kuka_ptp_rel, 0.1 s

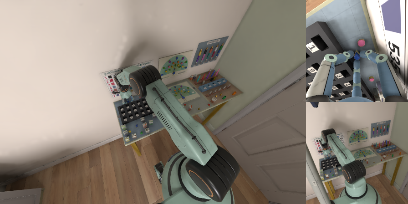R joints -14 59 63 -2 50 69, 610 156 815, 1 0 -100, 58 -81 0, 19, tips 0 -17 146, 14 8 146, -16 9 147. Torso joints 290. Base. Camera 37 179 1532, 54 -25 -81, -42 -91 0

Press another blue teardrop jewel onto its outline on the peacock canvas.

PTP_REL {A1 -0.01, A2 -0.06, A3 0.09, A4 -0.01, A5 -0.05, A6 0.01}
GRIP(12.5)
SET_thumb({thumb_x 0.0, thumb_y -2.0, thumb_z -1.0})
SET_index({index_x -1.0, index_y 0.0, index_z -2.0})
SET_middle({middle_x 0.0, middle_y 0.0, middle_z -1.0})
